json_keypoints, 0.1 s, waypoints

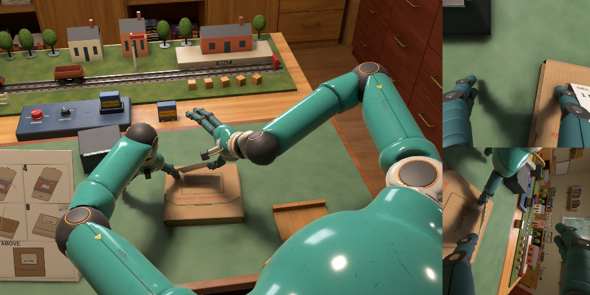R 582 -131 169, 89 1 -46, 46 1 89, 126, tips 0 -74 145, 12 72 146, -12 72 147. L 665 -9 38, 33 -19 -92, -45 -89 2, 126, tips 0 75 145, 12 -74 147, -12 -74 147. Base. Camera -163 404 920, 60 -48 -65, -63 -78 0
{"right": {"points": [475.7, -132.8, 224.0, 548.7, -131.9, 103.9, 615.8, -130.6, 233.7], "thumb": [0.0, -73.7, 145.5], "index": [11.5, 72.2, 146.4], "middle": [-11.5, 72.3, 146.5]}, "left": {"points": [624.6, 13.2, 149.3, 631.8, -74.6, 39.9, 697.3, 55.9, 36.9], "thumb": [0.0, 75.1, 145.3], "index": [11.5, -73.6, 146.7], "middle": [-11.5, -74.2, 146.8]}, "base": [0.0, 0.0, 0.000]}

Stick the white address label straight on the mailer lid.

{"right": {"points": [474.4, -129.0, 222.1, 547.4, -128.0, 102.0, 614.5, -126.7, 231.7], "thumb": [0.0, -72.3, 146.4], "index": [11.5, 72.3, 146.5], "middle": [-11.5, 72.2, 146.6]}, "left": {"points": [625.5, 12.1, 145.3, 635.3, -69.5, 34.3, 696.1, 53.2, 33.9], "thumb": [0.0, 67.6, 148.4], "index": [11.5, -73.0, 146.4], "middle": [-11.5, -73.3, 146.6]}, "base": [0.0, -0.1, 0.000]}
